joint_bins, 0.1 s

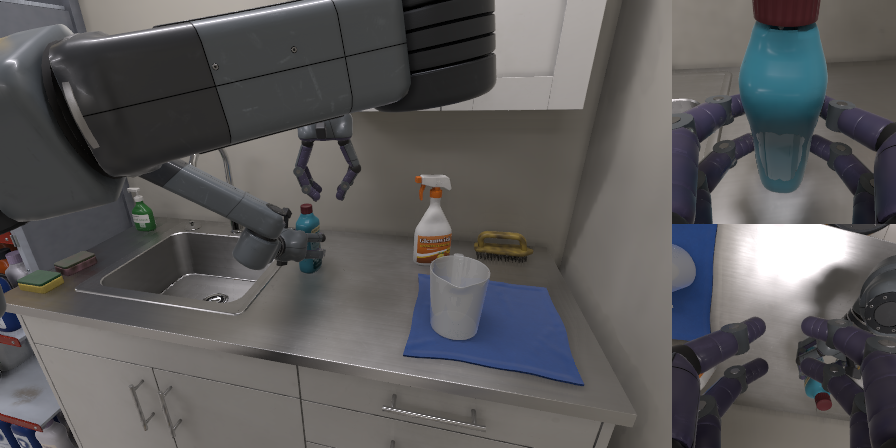R joints 112 64 -110 90 -81 89 101, 614 -330 306, 1 0 -100, -23 97 0, 32, tips 23 -25 176, 22 26 176, -22 25 176, -22 -26 176. L joints 86 -15 -128 58 -157 55 26, 781 -209 89, 92 -12 -37, -13 -99 0, 46, tips 22 33 175, 22 -33 175, -22 -35 175, -22 33 175. Torso joints 811. Camera -102 -555 548, 88 26 -40, 27 -96 -4

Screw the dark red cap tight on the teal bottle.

128 128 128 128 128 128 128 54 128 128 128 128 128 128 128 128 128 128 128 128 128 128 128 128 128 128 128 54 128 134 130 128 121 131 128 120 132 128 135 132 128
